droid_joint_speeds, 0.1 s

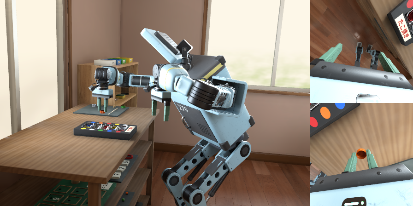R joints 121 55 -74 106 90 -103 11, 516 -293 80, 0 -1 -100, 65 -76 1, 29. L joints 135 40 -77 131 -73 100 -87, 373 143 133, 1 1 -100, 0 -100 -1, 110. Torso joints 256. Base. Camera 1024 1337 453, -45 -87 -19, -89 45 4

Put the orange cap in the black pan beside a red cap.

[0.10, -0.78, -0.16, -0.51, -0.08, 0.04, -0.07, 0.79, -0.01, 0.00, 0.00, 0.01, -0.01, -0.01, 0.00, 0.00, 0.004, 0.000, 0.000, 0.00]
